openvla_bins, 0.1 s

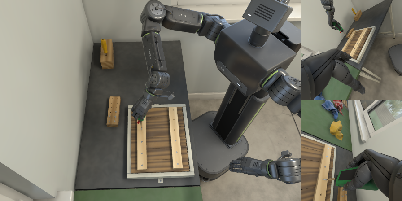R -39 68 1103, -17 43 89, -56 70 -45, 37, tips 4 0 103, 20 47 107, 2 52 108, -13 54 103, -30 48 93. L 374 273 984, 0 54 84, 88 40 -26, 81, tips 13 10 103, 18 -89 104, 3 -90 105, -11 -90 102, -24 -88 86. Base. Camera 1993, 0 -54 -84

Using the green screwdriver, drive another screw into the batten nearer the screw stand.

128 128 129 128 128 128 67 128 128 128 128 128 128 128 128 128 128 128 128 128 128 128 128 128 128 128 128 128 255 128 128 128 128 128 128 128 128 128 128 128 128 128 128 128 128 128 128
